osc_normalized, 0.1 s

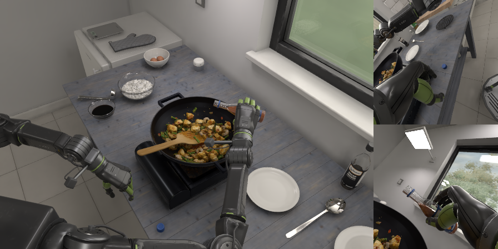R 662 -498 281, 88 4 -47, 47 -5 88, 37, tips 18 15 125, 21 68 126, 3 66 126, -12 65 121, -28 59 109. L 319 -155 135, -1 0 -100, -1 100 0, 30, tips 15 -16 124, 15 -78 125, 7 -44 74, -10 -40 66, -21 -39 59. Camera -163 -491 984, 70 16 -69, 22 -98 -1

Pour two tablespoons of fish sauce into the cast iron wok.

[0.000, 0.000, 0.000, 0.000, 0.000, 0.000, 0.53, 0.000, 0.000, 0.000, 0.000, 0.000, 0.000, 0.000, 0.000, 0.000, 0.000, 0.000, 0.000, 0.000, 0.000, 0.000, 0.000, 0.000, 0.000, 0.000, 0.000, 0.000, 0.38, 0.000, 0.000, 0.000, 0.000, 0.000, 0.000, 0.000, 0.000, 0.000, 0.000, 0.000, 0.000, 0.000, 0.000, 0.000]
